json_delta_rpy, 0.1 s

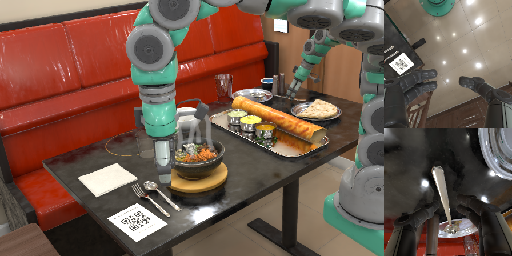R 897 -315 32, 30 27 -92, -54 84 7, 32, tips 0 -25 146, 12 24 147, -12 24 147. L 135 706 331, 0 0 -100, -90 44 0, 36, tips 0 27 129, 12 -26 131, -12 -26 130. Camera -464 977 711, 80 -44 -41, -51 -86 -7

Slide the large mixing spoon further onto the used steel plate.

{"right": {"position": {"x": 1.1, "y": 0.2, "z": -1.6}, "rotation": {"roll": -0.7, "pitch": -1.0, "yaw": 0.8}, "grip": 0.26}}
